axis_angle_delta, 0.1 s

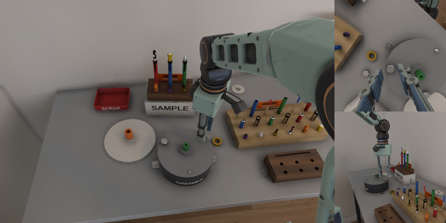R 400 -159 113, 1 0 -100, -22 97 0, 36. Base. Camera 183 225 695, 45 -47 -76, -73 -68 -2

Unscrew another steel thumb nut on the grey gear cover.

position: 0.1 0.0 -1.5; rotation: 0.32 0.77 0.55 0.1
